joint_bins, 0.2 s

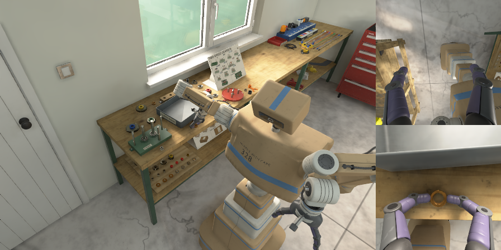R joints 134 74 83 125 63 -31 -110, -84 -608 -1, 0 -38 -93, -100 1 0, 29, tips 0 -23 129, 0 23 129. L joints 164 23 -134 97 -84 61 -129, 329 281 366, 0 0 -100, 0 -100 0, 126, tips 0 75 146, 0 -74 147. Torso joints 451. Base. Camera 836 300 1151, -51 -55 -66, -73 68 0

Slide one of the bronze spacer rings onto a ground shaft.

126 120 122 135 135 133 127 28 128 129 128 128 127 129 128 128 128 128 128 128 128 255 128 128 128 128 128 128 128 128 128 128
